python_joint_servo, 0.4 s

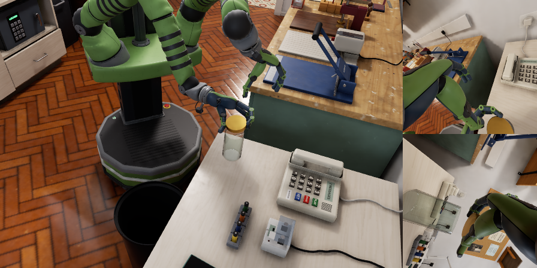R joints -42 61 -21 103 4 -62 -82, 767 102 900, 98 -18 -9, 19 97 13, 78, tips 15 -7 144, 23 85 144, 6 86 144. L joints -17 52 4 51 -56 99 113, 750 191 1011, 1 -1 -100, 1 -100 1, 97, tips 15 15 143, 23 -96 144, 6 -97 144. Torso joints 371. Camera 1476 -348 1621, -67 31 -68, 39 92 4
right.servo_j([-0.738, 1.073, -0.361, 1.789, 0.076, -1.085, -1.435])
right.gripper.move(0.078)
right.move_thumb(0.015, -0.007, 0.144)
right.move_index(0.023, 0.085, 0.144)
right.move_middle(0.006, 0.086, 0.144)
left.servo_j([-0.293, 0.905, 0.065, 0.892, -0.973, 1.724, 1.968])
left.gripper.move(0.097)
left.move_thumb(0.015, 0.015, 0.143)
left.move_index(0.023, -0.096, 0.144)
left.move_middle(0.006, -0.097, 0.144)
torso.move(0.371)

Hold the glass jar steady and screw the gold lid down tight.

right.servo_j([-0.773, 1.124, -0.411, 1.778, 0.095, -1.104, -1.538])
right.gripper.move(0.063)
right.move_thumb(0.016, 0.001, 0.146)
right.move_index(0.022, 0.077, 0.144)
right.move_middle(0.006, 0.081, 0.144)
left.servo_j([-0.316, 1.015, 0.039, 0.723, -0.931, 1.849, 2.051])
